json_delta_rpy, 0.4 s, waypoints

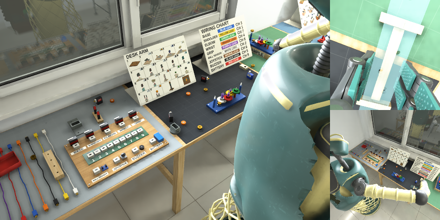R 757 -547 24, 0 0 -100, -93 -37 0, 43. Base. Camera -362 565 1017, 71 -25 -66, -33 -94 0

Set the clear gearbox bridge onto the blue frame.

{"arm": {"position": {"x": -0.4, "y": 0.6, "z": 36.5}, "rotation": {"roll": 0.1, "pitch": 0.0, "yaw": -1.3}, "grip": 0.30}}
